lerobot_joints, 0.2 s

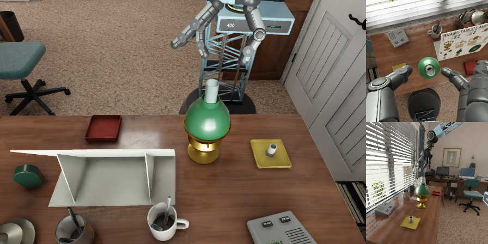R joints 19 14 7 103 -3 40 92, 739 -161 452, 38 -9 -92, -23 -97 1, 71, tips 0 -49 176, 30 119 162, 0 46 178, -30 117 163. Torso joints 508. Camera 1240 -246 754, -66 -2 -75, -4 100 1
{"j1.pos": 18.9, "j2.pos": 13.8, "j3.pos": 6.7, "j4.pos": 103.2, "j5.pos": -3.2, "j6.pos": 40.3, "j7.pos": 92.3, "grip.pos": 47, "thumb_x.pos": 0.0, "thumb_y.pos": -48.8, "thumb_z.pos": 176.2, "index_x.pos": 30.3, "index_y.pos": 118.6, "index_z.pos": 162.3, "middle_x.pos": 0.0, "middle_y.pos": 45.6, "middle_z.pos": 177.9, "ring_x.pos": -30.3, "ring_y.pos": 117.5, "ring_z.pos": 163.2, "t1.pos": 508.0}

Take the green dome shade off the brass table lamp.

{"j1.pos": 18.9, "j2.pos": 14.0, "j3.pos": 6.5, "j4.pos": 104.0, "j5.pos": -3.3, "j6.pos": 39.3, "j7.pos": 92.8, "grip.pos": 47, "thumb_x.pos": 0.0, "thumb_y.pos": -49.1, "thumb_z.pos": 176.1, "index_x.pos": 30.3, "index_y.pos": 123.6, "index_z.pos": 158.4, "middle_x.pos": 0.0, "middle_y.pos": 45.5, "middle_z.pos": 178.0, "ring_x.pos": -30.3, "ring_y.pos": 120.5, "ring_z.pos": 160.2, "t1.pos": 507.9}
